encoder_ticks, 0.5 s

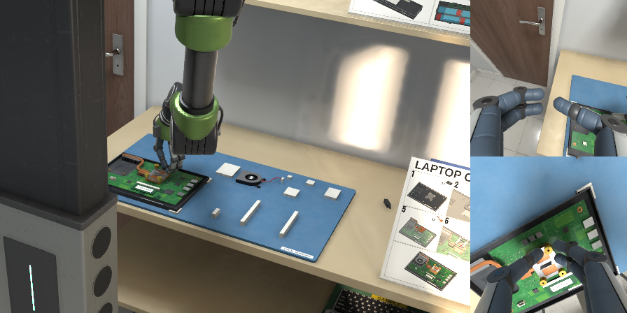R joints -32 14 71 24 -56 136, 497 72 902, -3 -6 -100, -39 -92 7, 15, tips 0 -17 145, 12 15 147, -12 16 146. L joints 42 -13 129 57 -96 58, 461 371 1147, 71 15 -68, 18 -98 -2, 12, tips 0 15 129, 12 -14 130, -12 -14 131. Torso joints 814. Base. Camera -997 -737 1854, 82 33 -47, 41 -91 7
1689,2202,2856,2324,1408,3595,15,0,-17,145,12,15,147,-12,16,146,2525,1905,3518,2692,952,2705,12,0,15,129,12,-14,130,-12,-14,131,814,0,0,2048

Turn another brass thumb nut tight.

1717,2331,2678,2444,992,2841,15,0,-18,146,12,16,147,-12,16,147,2526,1905,3519,2693,952,2705,13,0,15,129,12,-14,130,-12,-14,130,814,0,0,2048
